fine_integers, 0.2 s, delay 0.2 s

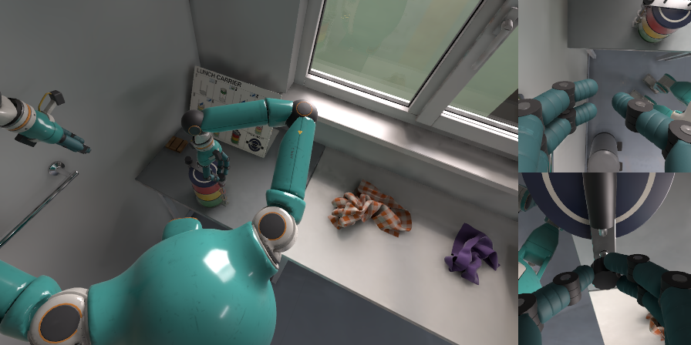R 326 -180 231, -18 -15 -97, 57 -82 2, 13, tips 0 -18 145, 12 8 145, -12 18 147. L 385 138 474, 22 -23 -95, -78 -62 -3, 12, tips 0 15 145, 12 -14 147, -12 -14 147. Base. Camera -151 -88 997, 47 -24 -85, -41 -91 4
32595,-17987,23056,29000,8965,-3364,1308,0,-1755,14480,1152,768,14522,-1151,1759,14678,38497,13834,47372,26906,-13132,4610,1202,0,1509,14525,1152,-1401,14660,-1152,-1407,14681,0,0,0

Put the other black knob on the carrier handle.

32756,-17865,22773,28963,8932,-3292,0,0,-665,14078,1152,457,14408,-1152,409,14179,38511,13836,47363,26906,-13131,4607,1184,0,1463,14535,1152,-1436,14672,-1152,-1380,14696,8,7,2
